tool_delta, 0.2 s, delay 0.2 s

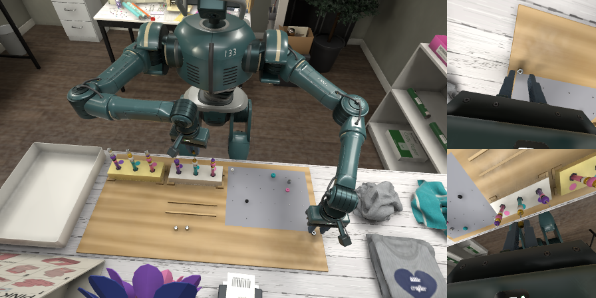R -78 660 535, 5 98 19, -97 1 23, 13. L 332 796 321, 0 100 0, -100 0 6, 28. Base. Camera 1647, 3 77 64, 100 -3 0

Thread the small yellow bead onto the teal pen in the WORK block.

R500500502500499500497 B500500500
